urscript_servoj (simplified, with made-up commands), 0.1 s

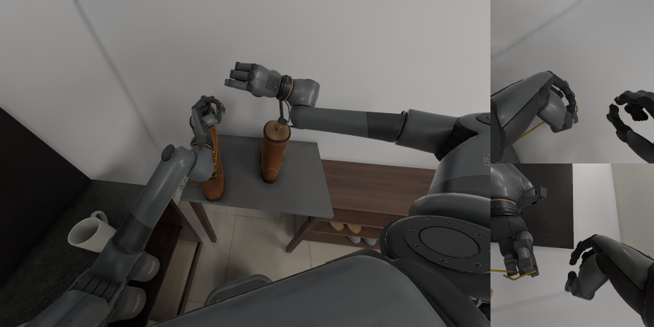R joints 56 81 -67 109 36 49 -7, 591 -106 429, 69 72 -6, -57 59 58, 4, tips 17 32 108, 25 61 109, 6 44 74, -13 40 66. L joints 24 19 -31 113 140 30 -33, 615 -71 357, 52 -83 21, -79 -56 -23, 0, tips 17 -40 108, 24 -51 109, 6 -44 65, -13 -42 58. Torso joints 634. Base. Camera 125 -21 630, 62 -17 -76, -27 -96 0
right: servoj([0.9769, 1.4196, -1.1612, 1.8953, 0.6337, 0.8478, -0.1152])
right: rq_move(244)
right: set_thumb([0.017, 0.032, 0.108])
right: set_index([0.025, 0.061, 0.109])
right: set_middle([0.006, 0.044, 0.074])
right: set_ring([-0.013, 0.040, 0.066])
left: servoj([0.4262, 0.3270, -0.5480, 1.9786, 2.4435, 0.5236, -0.5734])
left: rq_move(255)
left: set_thumb([0.017, -0.040, 0.108])
left: set_index([0.024, -0.051, 0.109])
left: set_middle([0.006, -0.044, 0.065])
left: set_ring([-0.013, -0.042, 0.058])
set_torso([0.634])
set_base([0.000, 0.000, 0.0000])

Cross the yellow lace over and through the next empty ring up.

right: servoj([0.9545, 1.4685, -1.1516, 1.9280, 0.6386, 0.8660, -0.1101])
right: rq_move(242)
right: set_thumb([0.017, 0.032, 0.107])
right: set_ring([-0.013, 0.040, 0.067])
left: servoj([0.4369, 0.3371, -0.5493, 1.9811, 2.4599, 0.5275, -0.5793])
left: set_thumb([0.018, -0.044, 0.106])
left: set_index([0.024, -0.046, 0.106])
set_base([0.000, 0.000, -0.0002])
